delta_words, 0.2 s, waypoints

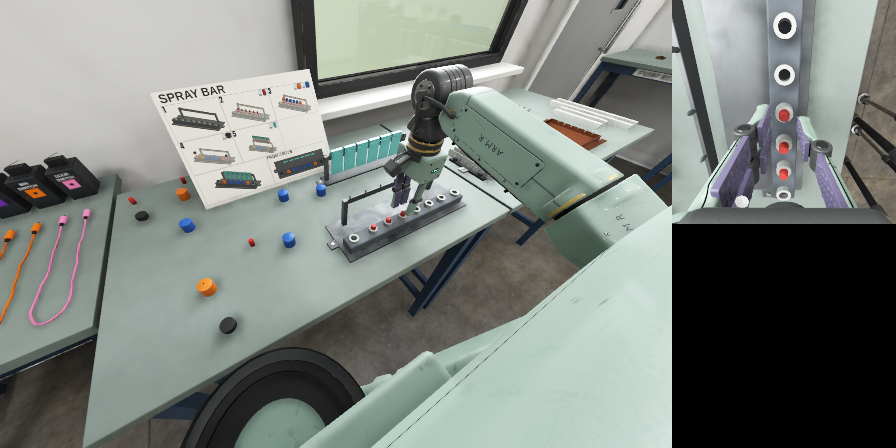R 169 372 400, 0 100 0, 49 0 -87, 27. Base. Camera 455, 0 74 67, 100 0 0

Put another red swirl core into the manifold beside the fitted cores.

R left 23 up 40 near 4 tipaway 0 open 3 B500500500
